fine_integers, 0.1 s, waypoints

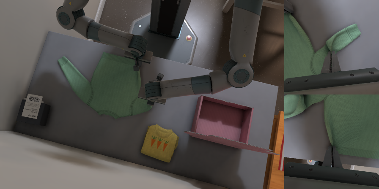R 395 -70 14, 0 0 -100, 0 -100 0, 3. L 570 46 16, 0 0 -100, -1 100 0, 3. Base. Camera 774 52 1245, -18 -5 -98, -26 96 0
39493,-6994,1435,31412,45,-18,339,57042,4584,1566,113,-31383,-26,326,0,0,0

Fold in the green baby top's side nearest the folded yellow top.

39454,-6946,1265,31409,2,-25,490,57116,3192,5691,2,-31405,16,0,1,-97,-7
